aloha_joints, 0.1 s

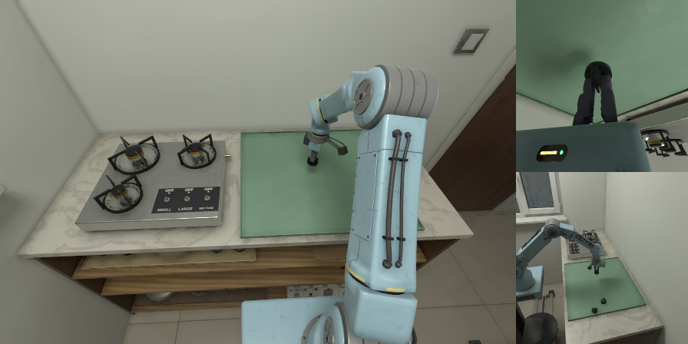R joints 12 41 10 91 -24 57 -74, 616 -52 968, -1 0 -100, -87 50 1, 10. Torso joints 554. Base. Camera 20 180 1542, 68 -4 -73, -5 -100 0
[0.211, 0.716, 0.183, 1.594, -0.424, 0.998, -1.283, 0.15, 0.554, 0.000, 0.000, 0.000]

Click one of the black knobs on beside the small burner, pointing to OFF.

[0.107, 0.672, 0.157, 1.655, -0.387, 0.972, -1.090, 0.00, 0.554, 0.000, 0.000, 0.000]
